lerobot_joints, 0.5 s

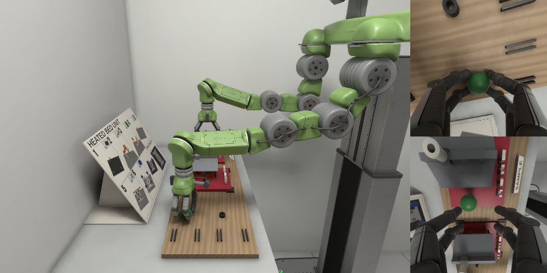R joints 4 1 80 27 127 139 -56, 557 -233 156, 0 0 -100, -100 3 0, 59, tips 18 -38 147, 18 37 147, -18 38 147, -18 -38 147. L joints 3 34 36 20 35 -108 -76, 650 228 44, 0 0 -100, 30 95 0, 27, tips 18 21 147, 18 -22 147, -18 -22 147, -18 21 147. Torso joints 796. Base. Camera 596 977 582, -2 -94 -33, -100 2 -1
{"right_j1.pos": 4.3, "right_j2.pos": 0.9, "right_j3.pos": 80.3, "right_j4.pos": 27.5, "right_j5.pos": 126.8, "right_j6.pos": 139.1, "right_j7.pos": -55.6, "right_grip.pos": 47, "right_thumb_x.pos": 18.4, "right_thumb_y.pos": -37.6, "right_thumb_z.pos": 146.6, "right_index_x.pos": 18.4, "right_index_y.pos": 37.4, "right_index_z.pos": 146.8, "right_middle_x.pos": -18.4, "right_middle_y.pos": 37.6, "right_middle_z.pos": 146.8, "right_ring_x.pos": -18.4, "right_ring_y.pos": -37.6, "right_ring_z.pos": 146.7, "left_j1.pos": 3.2, "left_j2.pos": 33.6, "left_j3.pos": 35.6, "left_j4.pos": 20.0, "left_j5.pos": 34.9, "left_j6.pos": -108.3, "left_j7.pos": -76.0, "left_grip.pos": 21, "left_thumb_x.pos": 18.4, "left_thumb_y.pos": 21.0, "left_thumb_z.pos": 146.5, "left_index_x.pos": 18.4, "left_index_y.pos": -21.9, "left_index_z.pos": 146.6, "left_middle_x.pos": -18.4, "left_middle_y.pos": -21.6, "left_middle_z.pos": 146.7, "left_ring_x.pos": -18.4, "left_ring_y.pos": 21.2, "left_ring_z.pos": 146.9, "t1.pos": 795.6, "forward.pos": 0.0, "left.pos": 0.0, "turn_left.pos": 0.0}

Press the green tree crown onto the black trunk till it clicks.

{"right_j1.pos": 4.4, "right_j2.pos": 0.7, "right_j3.pos": 80.5, "right_j4.pos": 27.5, "right_j5.pos": 126.8, "right_j6.pos": 139.2, "right_j7.pos": -55.7, "right_grip.pos": 47, "right_thumb_x.pos": 18.4, "right_thumb_y.pos": -37.8, "right_thumb_z.pos": 146.7, "right_index_x.pos": 18.4, "right_index_y.pos": 37.8, "right_index_z.pos": 146.8, "right_middle_x.pos": -18.4, "right_middle_y.pos": 38.0, "right_middle_z.pos": 146.8, "right_ring_x.pos": -18.4, "right_ring_y.pos": -37.7, "right_ring_z.pos": 146.6, "left_j1.pos": 0.2, "left_j2.pos": 27.4, "left_j3.pos": 46.0, "left_j4.pos": 20.6, "left_j5.pos": 38.3, "left_j6.pos": -114.9, "left_j7.pos": -69.6, "left_grip.pos": 6, "left_thumb_x.pos": 18.4, "left_thumb_y.pos": 8.2, "left_thumb_z.pos": 141.2, "left_index_x.pos": 18.4, "left_index_y.pos": -3.3, "left_index_z.pos": 139.2, "left_middle_x.pos": -18.4, "left_middle_y.pos": -3.1, "left_middle_z.pos": 139.4, "left_ring_x.pos": -18.4, "left_ring_y.pos": 0.6, "left_ring_z.pos": 138.7, "t1.pos": 795.6, "forward.pos": 0.0, "left.pos": 0.0, "turn_left.pos": 0.0}
